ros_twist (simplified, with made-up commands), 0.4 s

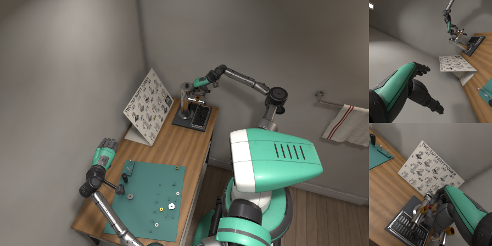R 408 -577 1039, 4 4 -100, 99 16 5, 4, tips 18 32 107, 19 58 108, 7 44 65, -10 43 57, -22 41 52. L 642 30 1162, 42 -50 -76, 14 86 -49, 96, tips 15 12 123, 21 -106 124, 4 -106 125, -13 -107 122, -28 -104 102. Base. Camera 169 501 2084, 18 -62 -76, -95 -30 2

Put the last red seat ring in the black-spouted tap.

right_twist: {linear: {x: 0.001, y: -0.002, z: -0.004}, angular: {x: 0.00, y: 0.00, z: 0.00}}
right_gripper: {position: 0.000}
right_thumb: {thumb_x: 0.000, thumb_y: 0.000, thumb_z: 0.000}
right_index: {index_x: 0.000, index_y: 0.000, index_z: 0.000}
right_middle: {middle_x: 0.000, middle_y: 0.000, middle_z: 0.005}
right_ring: {ring_x: 0.000, ring_y: -0.003, ring_z: 0.004}
right_little: {little_x: 0.002, little_y: -0.003, little_z: 0.005}
left_twist: {linear: {x: 0.000, y: 0.000, z: 0.000}, angular: {x: 0.00, y: 0.00, z: 0.00}}
left_gripper: {position: 0.096}
left_thumb: {thumb_x: 0.000, thumb_y: 0.000, thumb_z: 0.000}
left_index: {index_x: 0.000, index_y: 0.000, index_z: 0.000}
left_middle: {middle_x: 0.000, middle_y: 0.000, middle_z: 0.000}
left_ring: {ring_x: 0.000, ring_y: 0.000, ring_z: 0.000}
left_little: {little_x: 0.000, little_y: 0.000, little_z: 0.000}
cmd_vel: {linear: {x: 0.000, y: 0.000}, angular: {z: 0.000}}
